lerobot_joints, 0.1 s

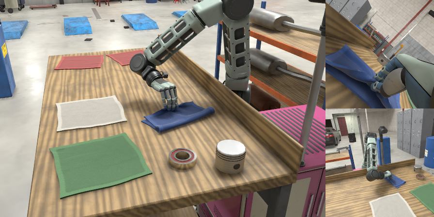R joints -61 16 -65 125 68 99 -141, 622 127 917, -17 48 -86, -29 81 51, 0, tips 14 29 104, 19 42 105, 3 39 106, -11 38 102, -23 40 92. Camera 944 1111 1410, -25 -87 -44, -96 28 -1
{"j1.pos": -60.6, "j2.pos": 15.7, "j3.pos": -65.0, "j4.pos": 125.1, "j5.pos": 68.5, "j6.pos": 99.1, "j7.pos": -141.1, "grip.pos": 0, "thumb_x.pos": 13.7, "thumb_y.pos": 29.1, "thumb_z.pos": 104.0, "index_x.pos": 18.5, "index_y.pos": 41.9, "index_z.pos": 105.5, "middle_x.pos": 3.0, "middle_y.pos": 39.2, "middle_z.pos": 106.0, "ring_x.pos": -10.7, "ring_y.pos": 38.1, "ring_z.pos": 102.0, "little_x.pos": -23.2, "little_y.pos": 40.1, "little_z.pos": 91.8}

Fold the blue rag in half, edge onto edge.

{"j1.pos": -61.1, "j2.pos": 16.5, "j3.pos": -65.7, "j4.pos": 124.8, "j5.pos": 68.9, "j6.pos": 99.7, "j7.pos": -141.3, "grip.pos": 0, "thumb_x.pos": 19.5, "thumb_y.pos": 70.1, "thumb_z.pos": 76.5, "index_x.pos": 13.5, "index_y.pos": 15.0, "index_z.pos": 89.1, "middle_x.pos": 5.0, "middle_y.pos": 25.5, "middle_z.pos": 97.4, "ring_x.pos": -10.7, "ring_y.pos": 38.0, "ring_z.pos": 102.0, "little_x.pos": -23.6, "little_y.pos": 40.5, "little_z.pos": 91.7}
